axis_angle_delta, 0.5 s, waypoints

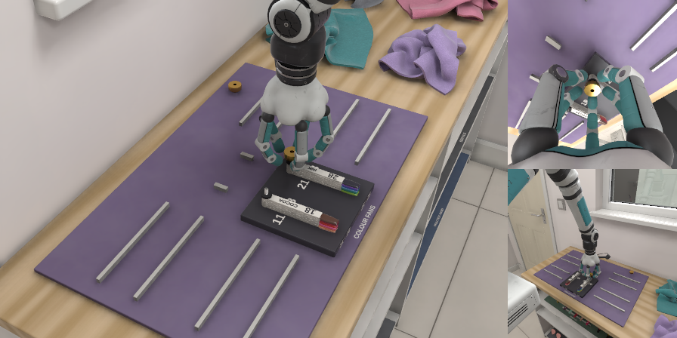R 548 -42 63, -1 0 -100, -94 34 1, 36, tips 0 -26 147, 25 -8 146, 15 21 146, -15 21 146, -24 -8 147. Base. Camera 301 686 713, 30 -68 -67, -92 -40 1

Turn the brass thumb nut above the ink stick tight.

position: 0.0 0.0 0.0; rotation: 0.81 -0.23 0.54 0.3; gripper: 2.7; thumb: 0.0 0.5 0.0; index: -0.4 0.1 0.0; middle: -0.3 -0.4 0.0; ring: 0.2 -0.3 0.0; little: 0.5 0.2 0.0
